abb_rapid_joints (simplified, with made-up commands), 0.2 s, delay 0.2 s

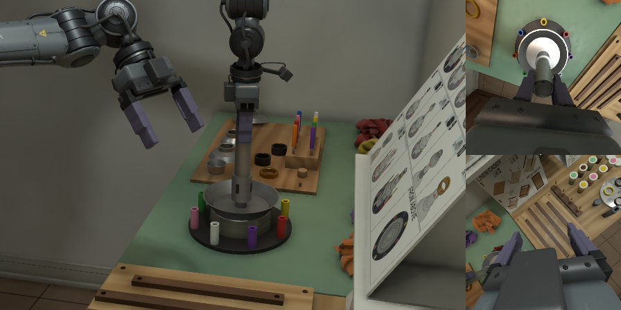R joints -18 58 -23 143 23 -88 61, 371 -336 1197, 56 -32 -77, -50 -87 0, 94. L joints 89 1 -123 85 -57 2 10, 437 -10 1077, 0 0 -100, 26 -97 0, 36. Torso joints 773. Camera 635 -1253 1561, -16 91 -39, 98 19 2
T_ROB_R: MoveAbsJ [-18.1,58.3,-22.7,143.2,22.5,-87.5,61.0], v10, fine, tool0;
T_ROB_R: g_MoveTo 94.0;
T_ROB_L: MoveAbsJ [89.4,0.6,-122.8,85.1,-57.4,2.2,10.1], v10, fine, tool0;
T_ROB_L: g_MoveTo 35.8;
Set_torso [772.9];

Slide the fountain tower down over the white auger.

T_ROB_L: MoveAbsJ [89.1,0.6,-122.9,84.8,-57.2,2.1,9.9], v10, fine, tool0;
T_ROB_L: g_MoveTo 0.0;
